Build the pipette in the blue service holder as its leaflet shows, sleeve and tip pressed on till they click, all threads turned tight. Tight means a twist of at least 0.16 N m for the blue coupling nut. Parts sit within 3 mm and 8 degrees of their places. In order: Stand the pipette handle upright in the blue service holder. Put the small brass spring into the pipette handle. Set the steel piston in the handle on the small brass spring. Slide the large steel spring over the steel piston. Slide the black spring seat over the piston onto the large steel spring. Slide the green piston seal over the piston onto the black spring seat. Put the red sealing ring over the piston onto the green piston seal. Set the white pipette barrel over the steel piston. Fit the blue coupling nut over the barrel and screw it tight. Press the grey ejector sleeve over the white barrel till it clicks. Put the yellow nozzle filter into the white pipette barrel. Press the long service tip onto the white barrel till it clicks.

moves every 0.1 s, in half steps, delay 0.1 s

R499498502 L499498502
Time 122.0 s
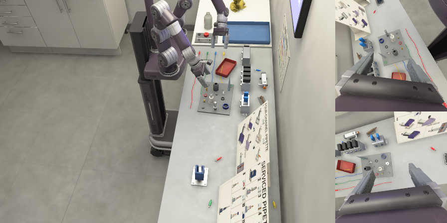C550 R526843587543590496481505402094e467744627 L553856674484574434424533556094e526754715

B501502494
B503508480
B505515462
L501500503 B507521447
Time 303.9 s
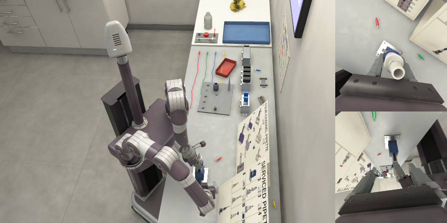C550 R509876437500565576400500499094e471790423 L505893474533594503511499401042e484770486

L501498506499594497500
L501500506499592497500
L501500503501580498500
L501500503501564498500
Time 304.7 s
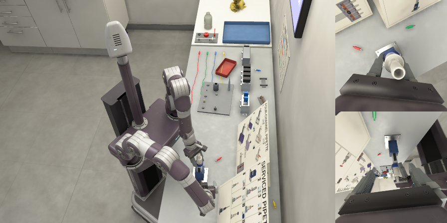C550 R509876437500565576400500499094e471790424 L505892475523594474426499433042e488771506

hold
L499500502500500500513
hold
hold
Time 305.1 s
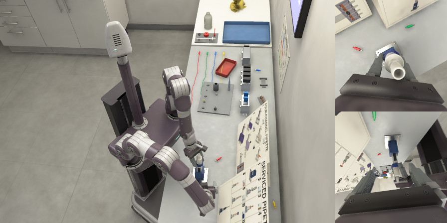C550 R509876437500565576400500499094e471790424 L505893475522594474426499433055e488771506

L499498502
L499498502500496500500
L499498502500474500500
L500498500500448500500
L499498497500418500500
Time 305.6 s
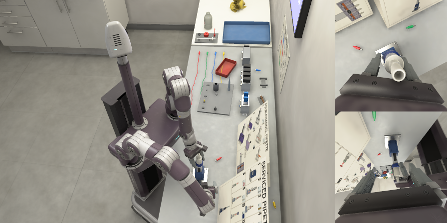C550 R509876437500565576400500499094e471790424 L505893476524594475430499428055e487771505

L498498496500396500500
L498498496500386500500
L498500499500384500500
L500500500500384500500
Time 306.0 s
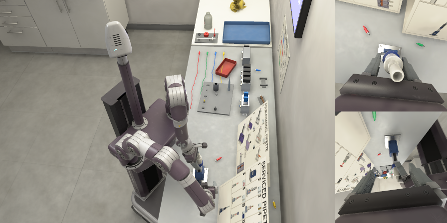C550 R509876437500565576400500499094e471790424 L505892474534594496491499400055e484770490

L501498498500384500500
L501498498500382500500
L500500500500382500500
L502500501499384502500
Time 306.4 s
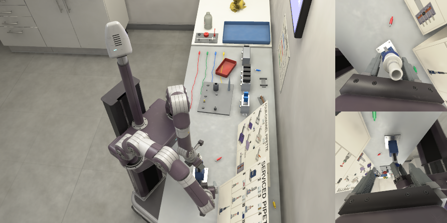C550 R509876437500565576400500499094e471790424 L506893473526594522568499427055e488772481

L502498501499384502500
L502498501499384502500
L503498502500384500500
L503500502500384500500
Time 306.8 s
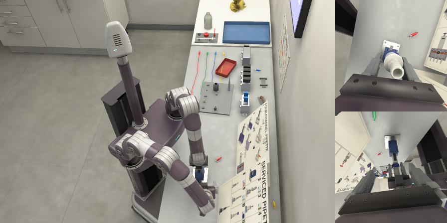C550 R509876437500565576400500500094e471790424 L507893473500594533600499502055e498774481

L502498504499384502500
L501498506499384502500
L501498506500386500500
L501500506500386500500
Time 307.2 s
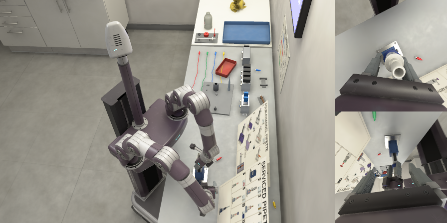C550 R509876437500565576400500500094e471790424 L507893474475594522565500576055e509774486

L498498506499384502500
L498498506499384502500
L498498506500384500500
L497498505500386500500e499486531
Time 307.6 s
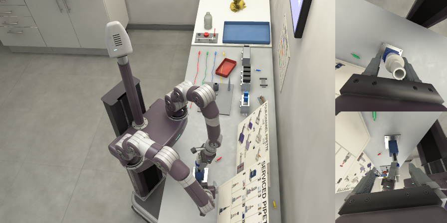C550 R509876437500565576400500499094e471790424 L508893475466594495488501599055e515772494

L497498505500386500500
L497500505500384500500
L496500502500386500500
L496500502500402500500
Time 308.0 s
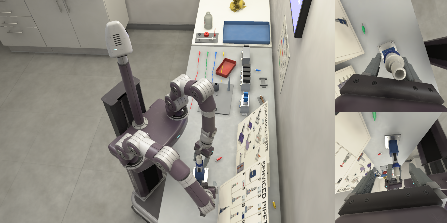C550 R509876437499565576400500499094e471790424 L507893476480594472418500558055e511770501

L496500502500422500500
L498500503500446500500
L499498502500466500477
L499498502500484500500
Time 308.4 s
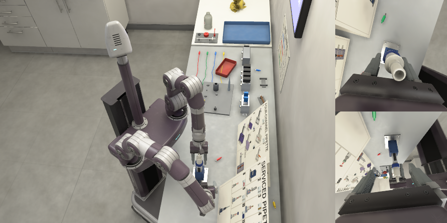C550 R509876437500565576400500499094e471790424 L506893476499594465400500504055e501770507

hold
hold
hold
hold
L500498500500520500500
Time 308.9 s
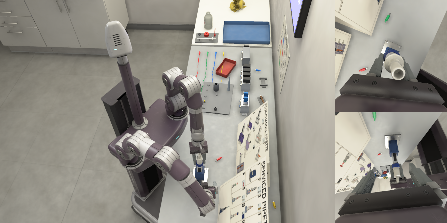C550 R509876437500565576400500499094e471790424 L506893476501594465400500497042e499770507

L500498500498540499500
L503498499498562499500
L503498499498578499500
L501498498498586499500
